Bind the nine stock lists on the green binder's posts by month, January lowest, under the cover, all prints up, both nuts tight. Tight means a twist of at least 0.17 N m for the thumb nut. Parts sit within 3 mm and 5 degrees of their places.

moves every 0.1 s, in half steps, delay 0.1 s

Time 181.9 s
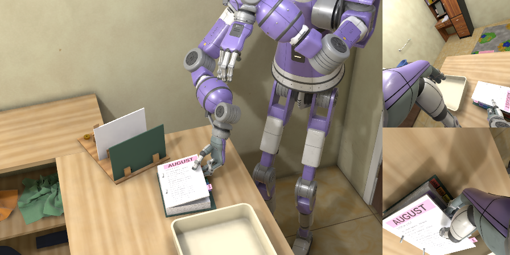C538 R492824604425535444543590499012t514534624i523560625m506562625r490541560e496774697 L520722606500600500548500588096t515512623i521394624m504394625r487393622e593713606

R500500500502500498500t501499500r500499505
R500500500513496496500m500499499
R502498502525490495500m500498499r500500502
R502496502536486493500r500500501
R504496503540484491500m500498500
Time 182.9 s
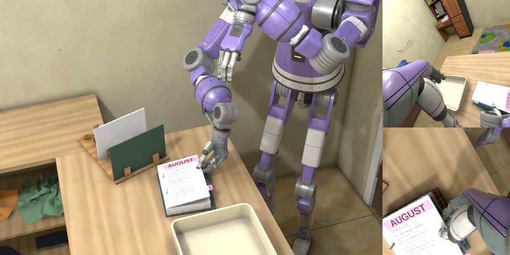C538 R499824609435558451546581535013t515533624i524561626m506560625r490540566e496770689 L520722606500600500548500588096t515512623i521394624m504394625r487393622e593713606

R510486512500514500500
R489472504500526500500i500501500
R472458499500538500500
R449450500500550500500
R432448505500560498500
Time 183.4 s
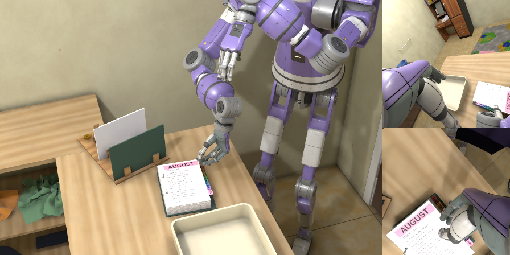C538 R494816612424558470554582521014t515532624i524562625m506561625r490540566e496768686 L520722606500600500548500588096t515512623i521394624m504394625r487393622e593713606

R419444511499564496500
R413444516495564493500
R408444523488564488500
R407446531481560482500
R409450538474554479500
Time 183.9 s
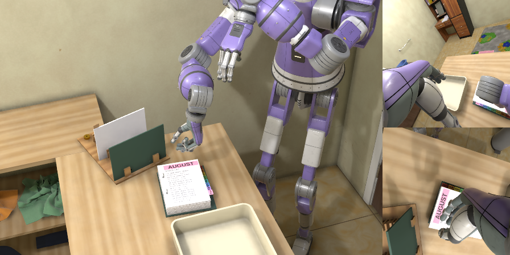C538 R471801618425566510563575481014t515532624i524562625m506561625r490540566e490761686 L520722606499600500548500588096t515512623i521394624m504394625r487393622e593713606

R409450542468552476500
R409454548462546476500
R414458555457540478500
R415460563451532480500
R415462573446524482500
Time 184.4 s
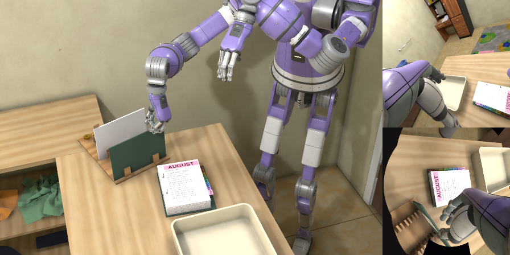C538 R449790631447584508560544433014t515532624i524562625m506561625r490540566e481759706 L520722606499600500548500588096t515512623i521394624m504394625r487393622e593713606

R422470581446514482500
R429478584448506484500
R444490579455502489500
R460504570467502492500e522518567
R475518558481502494500
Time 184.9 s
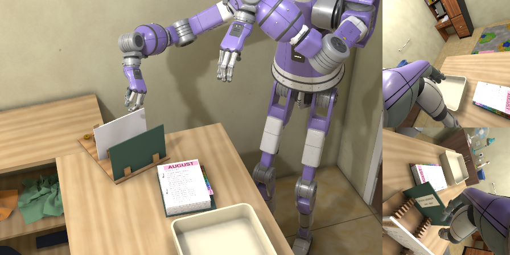C538 R432785651458587474558504419014t515532624i524562625m506561625r490540566e482761733 L520722606499600500548500588096t515512623i521394624m504394625r487393622e593713606

R486524544492500499500
R493518525
R499506508500500500500
hold
hold
hold
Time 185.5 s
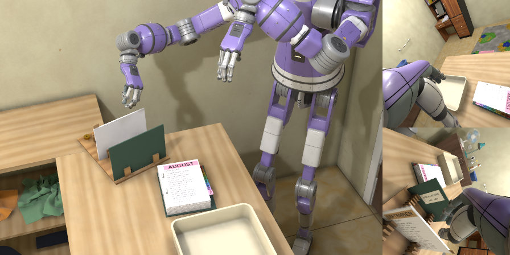C538 R430789657459587471558500419014t515532624i524562625m506561625r490540566e484763737 L520722606500600500548500588096t515512623i521394624m504394625r487393622e593713606

R500516498t500497500i500503500m500503500
R500532498
R500542500
R500540500
R500542500
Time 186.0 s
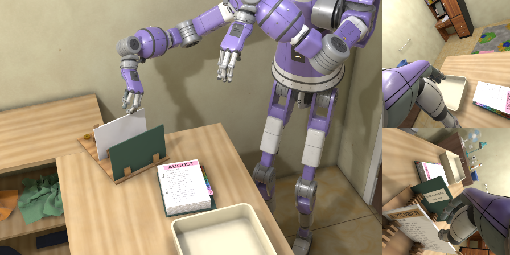C538 R430796656459587471558500419020t514529624i524565626m506564625r490540566e486766737 L520722606500600500548500588096t515512623i521394624m504394625r487393622e593713606

R500542500
R502538500
R500534500
R500520500
hold
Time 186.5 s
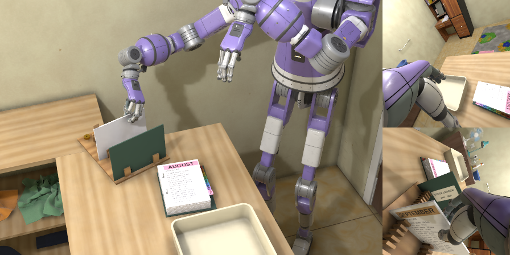C538 R431805656459587471558500419020t514529624i524565626m506564625r490540566e488769736 L520722606500600500548500588096t515512623i521394624m504394625r487393622e593713606

hold
Rt501502501i499497500m500498500
Rt501504501i499494500m500495500
hold
Rt500506500i500494500m500495500
Rt500506500i500494500m500495500
Rt500506500i500494500m500495500
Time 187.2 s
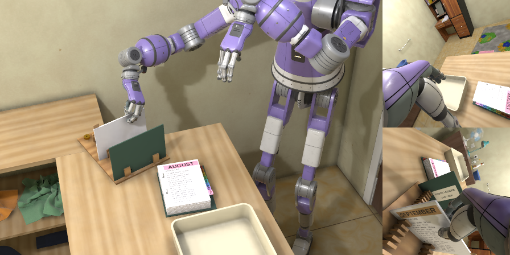C538 R431805656459587471558500419009t515535625i523558626m506559625r490540566e488769736 L520722606500600500548500588096t515512623i521394624m504394625r487393622e593713606

Rt500506500i500494500m500495500
Rt500501499i500498499m500495500
Rt500506498i500496498m500499499
Rt501515495i498493497m500496497r500500498
Rt502524491i498490496m499493495r500500497
